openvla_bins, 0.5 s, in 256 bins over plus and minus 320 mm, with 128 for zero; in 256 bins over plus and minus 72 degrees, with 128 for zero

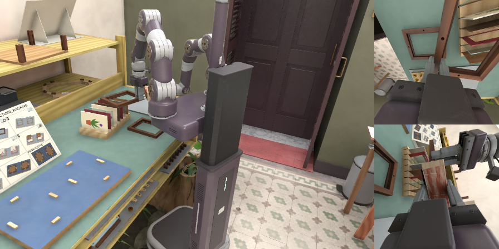R -211 -183 1636, -86 19 -48, 6 -89 -46, 49. L -263 -150 1551, -5 89 45, -77 -32 55, 15. Base. Camera 786, 6 -89 -46

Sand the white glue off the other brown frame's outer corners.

125 128 127 128 128 128 111 129 127 131 128 118 123 1 128 128 128
